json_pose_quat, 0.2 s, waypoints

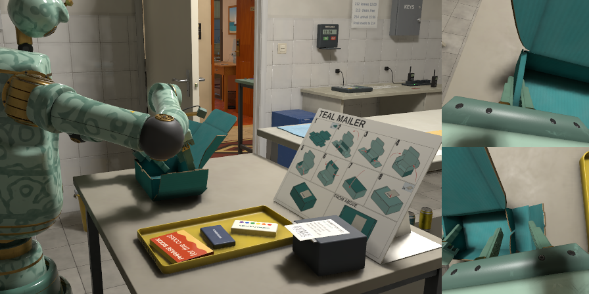R 484 -155 118, 33 16 -93, 4 -99 -15, 55. L 507 103 29, 63 -4 -77, -7 -100 0, 9. Base. Camera 13 -1315 478, 44 87 -25, 89 -45 0
{"right": {"position": [0.484, -0.155, 0.118], "rotation": [0.080, -0.982, -0.007, -0.171], "gripper": 0.055}, "left": {"position": [0.507, 0.103, 0.029], "rotation": [0.010, 0.941, -0.031, 0.336], "gripper": 0.009}, "base": [0.000, 0.000, 0.000]}

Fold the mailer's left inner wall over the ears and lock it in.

{"right": {"position": [0.489, -0.193, 0.139], "rotation": [0.182, -0.979, 0.026, -0.085], "gripper": 0.070}, "left": {"position": [0.508, 0.102, 0.027], "rotation": [0.007, 0.940, -0.032, 0.340], "gripper": 0.007}}
